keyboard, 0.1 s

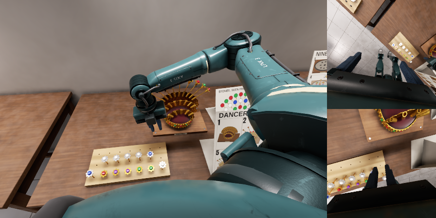R -29 454 337, 20 98 2, 97 -20 12, 21. L -409 154 143, 0 100 0, 81 0 58, 110. Base. Head -36 46. Camera 638, 0 72 70, 100 0 0

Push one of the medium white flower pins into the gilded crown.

R> d5 f10 s20 j2
